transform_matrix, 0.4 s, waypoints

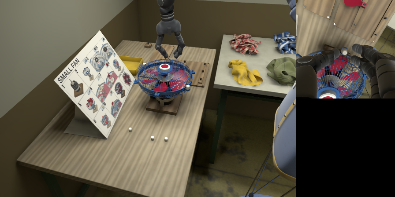R 682 -249 195, -9 -5 -100, -89 -44 10, 26, tips 0 -25 177, 15 24 178, -15 23 178. Base. Camera 316 779 782, 35 -70 -62, -91 -41 -4
matrix: 0.447 -0.891 -0.087 0.682 -0.895 -0.444 -0.046 -0.249 0.002 0.098 -0.995 0.195; gripper: 0.026; thumb: 0.000 -0.025 0.177; index: 0.015 0.024 0.178; middle: -0.015 0.023 0.178
base: 0.000 0.000 0.000

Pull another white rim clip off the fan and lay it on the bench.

matrix: 0.447 -0.889 -0.097 0.686 -0.895 -0.445 -0.043 -0.248 -0.004 0.106 -0.994 0.167; thumb: 0.000 -0.026 0.177
